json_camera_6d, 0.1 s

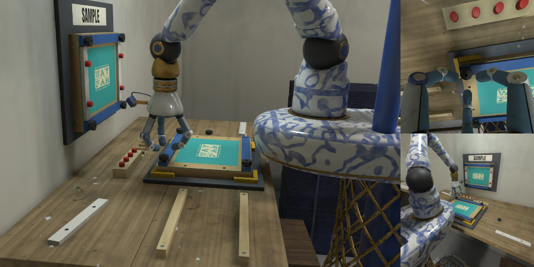R -91 39 996, -3 96 27, 71 -17 69, 36, tips 0 -26 133, 23 13 133, -23 13 132. Base. Camera 384, 3 -96 -27
{"arm": {"position": [-0.091, 0.039, 0.996], "rotation": [-0.705, -0.213, 0.676, 0.708, -0.166, 0.686], "gripper": 0.036, "thumb": [0.000, -0.026, 0.133], "index": [0.023, 0.013, 0.133], "middle": [-0.023, 0.013, 0.132]}, "base": [0.000, 0.000, 0.000]}

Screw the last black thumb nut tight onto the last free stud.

{"arm": {"position": [-0.090, 0.026, 0.992], "rotation": [-0.705, -0.206, 0.678, 0.708, -0.170, 0.685], "gripper": 0.036, "thumb": [0.000, -0.026, 0.133], "index": [0.023, 0.013, 0.133], "middle": [-0.023, 0.014, 0.132]}, "base": [0.000, 0.000, 0.000]}
